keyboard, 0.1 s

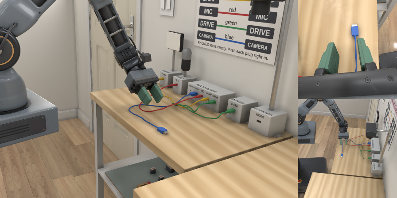R 24 321 924, 51 60 -62, -78 1 -63, 38. Base. Camera 1207, 1 33 94, 100 -3 0

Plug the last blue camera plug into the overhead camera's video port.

> d1 f11 s9 e1
